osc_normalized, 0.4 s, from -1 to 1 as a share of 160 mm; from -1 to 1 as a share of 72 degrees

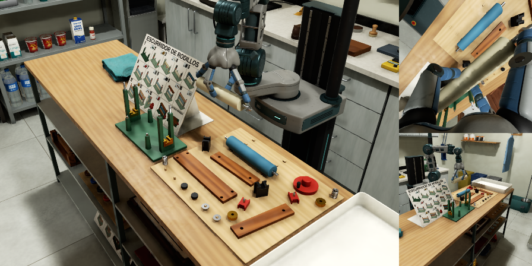R 459 74 244, 9 2 -100, 100 3 9, 37, tips 0 -27 156, 126 0 136, 0 29 158, -122 0 139. Base. Camera 1209 986 875, -48 -67 -56, -81 59 0

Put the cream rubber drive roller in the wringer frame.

[0.428, -0.532, 0.065, -0.015, -0.011, -0.020, 0.73, 0.000, 0.000, 0.000, 0.000, 0.000, 0.000, 0.000, 0.000, 0.000, 0.000, 0.000, 0.000, 0.000, 0.000, 0.000]
